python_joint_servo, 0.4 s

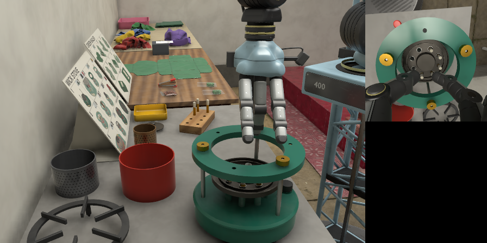R joints 31 10 33 140 -3 29 -53, 474 20 232, 7 7 -100, 55 83 9, 21, tips 0 -23 176, 30 123 159, 0 21 178, -30 122 159. Torso joints 507. Base. Camera 966 553 540, -46 -79 -39, -86 51 -3
arm.servo_j([0.536, 0.167, 0.570, 2.436, -0.045, 0.498, -0.922])
arm.gripper.move(0.021)
arm.move_thumb(0.000, -0.023, 0.176)
arm.move_index(0.030, 0.123, 0.159)
arm.move_middle(0.000, 0.021, 0.178)
arm.move_ring(-0.030, 0.122, 0.159)
torso.move(0.507)
base.move(0.000, 0.000, 0.000)

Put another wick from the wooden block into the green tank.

arm.servo_j([0.771, 0.135, 0.497, 2.517, 0.028, 0.465, -1.282])
arm.move_thumb(0.000, -0.024, 0.176)
arm.move_index(0.030, 0.125, 0.156)
arm.move_ring(-0.030, 0.125, 0.157)
